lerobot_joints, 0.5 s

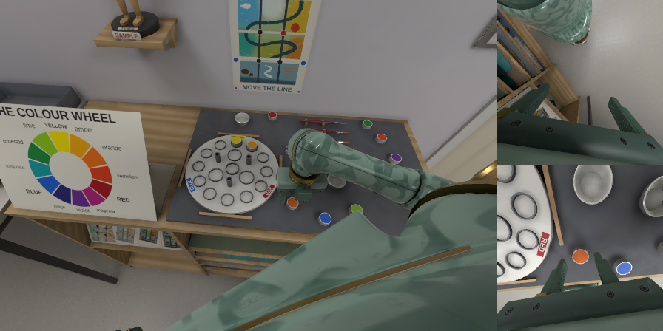R joints 0 45 -21 128 84 -124 -67, 286 -281 872, -1 1 -100, -49 -87 0, 51. L joints -24 14 -5 107 36 -85 43, 223 275 705, 10 -2 -99, -16 99 -4, 110. Torso joints 402. Base. Head -30 55. Camera 107 -36 1428, 50 -29 -82, -50 -87 0
{"right_j1.pos": -0.2, "right_j2.pos": 45.2, "right_j3.pos": -21.4, "right_j4.pos": 127.9, "right_j5.pos": 83.6, "right_j6.pos": -124.0, "right_j7.pos": -66.8, "right_grip.pos": 46, "left_j1.pos": -24.0, "left_j2.pos": 14.3, "left_j3.pos": -4.7, "left_j4.pos": 107.5, "left_j5.pos": 35.6, "left_j6.pos": -85.5, "left_j7.pos": 42.9, "left_grip.pos": 100, "t1.pos": 401.7, "forward.pos": 0.0, "left.pos": 0.0, "turn_left.pos": 0.0, "pan.pos": -30.1, "tilt.pos": 55.1}

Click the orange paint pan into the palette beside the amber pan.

{"right_j1.pos": -2.2, "right_j2.pos": 42.5, "right_j3.pos": -20.5, "right_j4.pos": 125.0, "right_j5.pos": 78.7, "right_j6.pos": -121.1, "right_j7.pos": -71.6, "right_grip.pos": 46, "left_j1.pos": -24.0, "left_j2.pos": 14.3, "left_j3.pos": -4.6, "left_j4.pos": 107.6, "left_j5.pos": 35.6, "left_j6.pos": -85.6, "left_j7.pos": 43.0, "left_grip.pos": 100, "t1.pos": 401.0, "forward.pos": -0.1, "left.pos": 0.0, "turn_left.pos": 0.0, "pan.pos": -30.0, "tilt.pos": 55.1}
